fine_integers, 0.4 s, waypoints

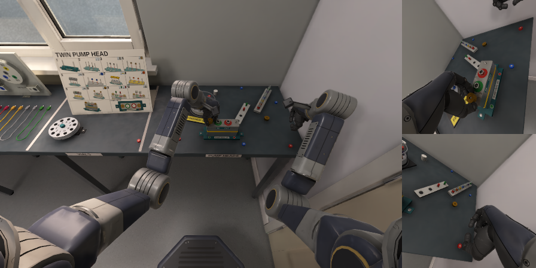R 550 -363 128, -1 1 -100, 97 -24 -1, 5, tips 17 32 107, 18 62 108, 6 43 74, -9 40 66, -21 39 59. L 603 -39 101, -1 0 -100, -74 67 1, 23, tips 16 -27 125, 24 -65 126, 6 -66 125, -9 -40 60, -21 -40 54. Base. Head 0 52. Camera 110 -1 635, 61 0 -79, 0 -100 0
54980,-36311,12797,-24642,-19275,112,537,1727,3211,10659,1827,6181,10784,616,4316,7409,-944,4009,6551,-2118,3888,5949,60275,-3922,10106,12648,-28699,-80,2267,1595,-2737,12515,2423,-6454,12599,650,-6554,12543,-943,-3983,5959,-2131,-3970,5383,0,0,0,10,9065

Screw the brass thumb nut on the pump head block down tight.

54955,-36317,12809,-24644,-19276,102,475,1738,3263,10573,1824,6176,10786,610,4325,7430,-945,4010,6552,-2100,3889,5963,60239,-4016,10069,23765,-20552,-191,2593,1557,-2654,12420,2432,-6742,12614,650,-6665,12447,-943,-4085,6266,-2133,-3971,5689,8,4,0,16,9066
